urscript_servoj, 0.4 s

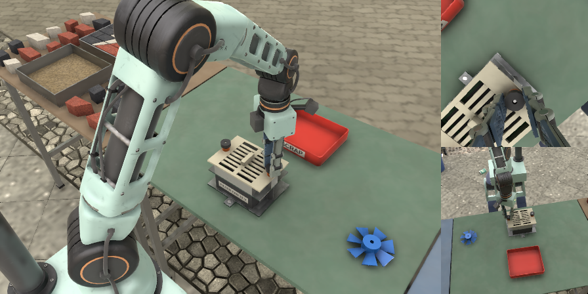R joints 31 22 33 112 -15 51 -140, 466 -23 130, 0 0 -100, -50 -87 0, 26. Torso joints 327. Base. Camera -88 -404 812, 52 52 -68, 67 -74 -6
servoj([0.5400, 0.3776, 0.5802, 1.9497, -0.2622, 0.8885, -2.4485])
rq_move(206)
set_torso([0.327])
set_base([0.000, 0.000, 0.0000])

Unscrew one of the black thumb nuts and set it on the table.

servoj([0.6112, 0.3978, 0.6678, 1.9484, -0.3083, 0.9039, -2.8319])
rq_move(224)
set_base([0.000, 0.000, -0.0001])
